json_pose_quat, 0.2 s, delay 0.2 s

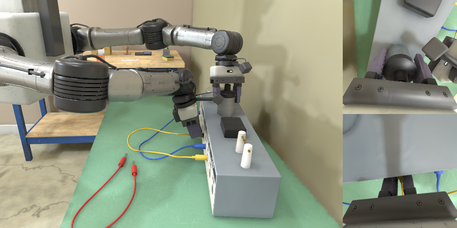R 606 -66 881, 33 5 -94, 14 -99 0, 14. L 695 -25 986, 8 -24 -97, -95 -31 0, 52. Base. Camera 659 -810 1253, -16 91 -39, 98 18 1
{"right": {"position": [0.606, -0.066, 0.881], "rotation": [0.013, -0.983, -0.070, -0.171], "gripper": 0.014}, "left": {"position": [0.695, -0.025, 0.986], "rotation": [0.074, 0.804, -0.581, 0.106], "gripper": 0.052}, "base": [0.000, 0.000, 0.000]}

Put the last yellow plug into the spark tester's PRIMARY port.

{"right": {"position": [0.607, -0.065, 0.882], "gripper": 0.029}, "left": {"position": [0.694, -0.025, 0.988], "rotation": [0.077, 0.804, -0.580, 0.106], "gripper": 0.042}}
